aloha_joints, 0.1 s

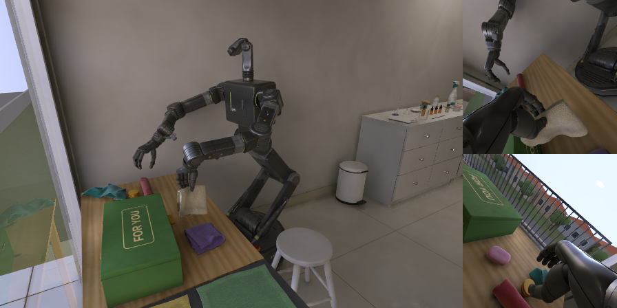R joints 72 23 -85 82 26 -53 64, 631 -40 875, 26 6 -96, 94 21 26, 48, tips 14 15 125, 21 78 125, 4 78 125, -13 79 122, -28 81 109. L joints 69 39 -62 51 105 -89 -95, 544 294 865, 3 -1 -100, 18 98 0, 4, tips 17 -41 123, 22 -61 126, 4 -58 125, -13 -52 122, -28 -54 109. Torso joints 297. Base. Camera 1001 1274 1419, -53 -77 -35, -82 57 -1
[1.197, 0.683, -1.081, 0.888, 1.837, -1.546, -1.650, 0.04, 0.017, -0.041, 0.123, 0.022, -0.061, 0.126, 0.004, -0.058, 0.125, -0.013, -0.052, 0.122, -0.028, -0.054, 0.109, 1.254, 0.408, -1.479, 1.430, 0.457, -0.920, 1.123, 0.50, 0.014, 0.015, 0.125, 0.021, 0.078, 0.125, 0.004, 0.078, 0.125, -0.013, 0.079, 0.122, -0.028, 0.081, 0.109, 0.297, 0.000, 0.000, 0.000]

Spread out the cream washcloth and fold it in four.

[1.195, 0.690, -1.075, 0.851, 1.834, -1.562, -1.690, 0.00, 0.019, -0.066, 0.110, 0.020, -0.041, 0.118, 0.005, -0.050, 0.121, -0.013, -0.052, 0.122, -0.028, -0.055, 0.109, 1.254, 0.408, -1.479, 1.430, 0.457, -0.920, 1.123, 0.50, 0.015, 0.016, 0.125, 0.021, 0.078, 0.125, 0.004, 0.078, 0.125, -0.013, 0.078, 0.122, -0.028, 0.081, 0.109, 0.297, 0.000, 0.000, 0.000]
